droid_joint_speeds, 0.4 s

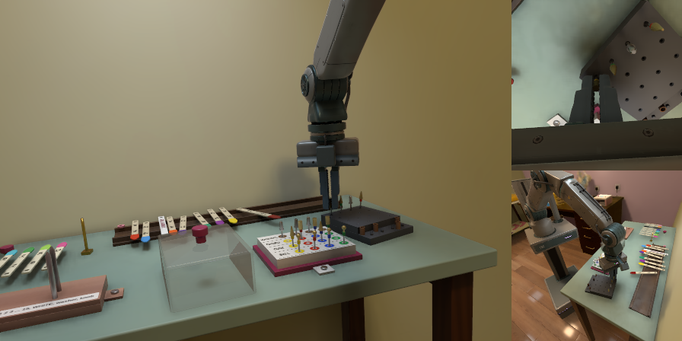R joints -10 54 7 73 -8 54 27, 675 152 50, 0 0 -100, -15 -99 0, 5. Torso joints 560. Camera -25 176 232, 97 16 -16, 15 -99 -8

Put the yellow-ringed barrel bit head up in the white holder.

[0.04, -0.04, 0.08, -0.01, -0.07, 0.06, 0.05, 1.00, 0.003]
